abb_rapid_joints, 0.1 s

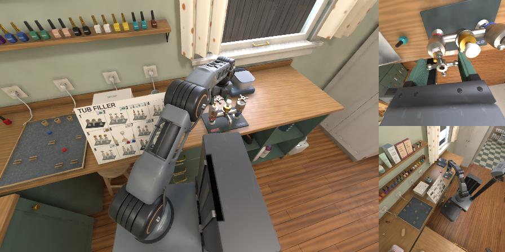R joints 123 51 57 0 72 -45, -270 -498 198, -1 0 -100, -98 -19 1, 65. Torso joints 579. Base. Head -95 52. Camera -67 91 739, -5 -61 -79, -100 9 0
MoveAbsJ [123.5,50.6,57.0,-0.3,72.2,-44.6], vmax, fine, tool0;
g_MoveTo 65.2;
Set_torso [578.6];
Set_base [0.0,0.0,0.0];
Set_head [-94.9,51.9];

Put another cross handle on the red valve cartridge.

MoveAbsJ [123.0,49.4,59.1,-0.3,71.2,-44.2], vmax, fine, tool0;
g_MoveTo 55.4;
Set_base [-0.2,0.0,0.0];
Set_head [-94.8,52.0];
